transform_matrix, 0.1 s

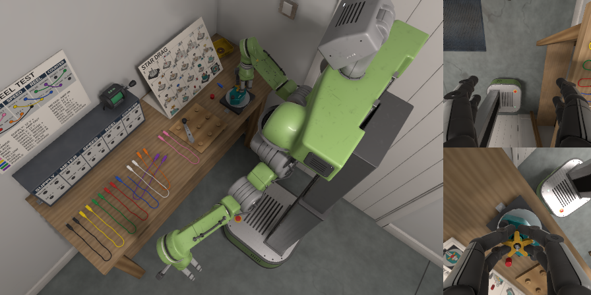R 456 -228 100, 1 1 -100, -78 63 0, 1, tips 18 -9 145, 18 9 145, -18 17 146, -18 -17 146. L 151 567 152, 1 -1 -100, 100 0 1, 126, tips 18 74 147, 18 -74 147, -18 -74 147, -18 74 147. Base. Camera -26 639 1309, 26 -39 -88, -79 -62 4
right matrix: -0.627 -0.779 0.007 0.456 -0.779 0.627 0.007 -0.228 -0.010 -0.001 -1.000 0.100; gripper: 0.001; thumb: 0.018 -0.009 0.145; index: 0.018 0.009 0.145; middle: -0.018 0.017 0.146; ring: -0.018 -0.017 0.146
left matrix: -0.002 1.000 0.008 0.151 1.000 0.002 -0.006 0.567 -0.006 0.008 -1.000 0.152; gripper: 0.126; thumb: 0.018 0.074 0.147; index: 0.018 -0.074 0.147; middle: -0.018 -0.074 0.147; ring: -0.018 0.074 0.147
base: 0.000 0.000 0.000

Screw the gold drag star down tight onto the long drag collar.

right matrix: -0.923 -0.385 -0.001 0.452 -0.385 0.923 0.002 -0.223 0.000 0.002 -1.000 0.098; gripper: 0.000; thumb: 0.018 -0.002 0.142; index: 0.018 -0.002 0.141; middle: -0.018 -0.003 0.138; ring: -0.018 0.005 0.136
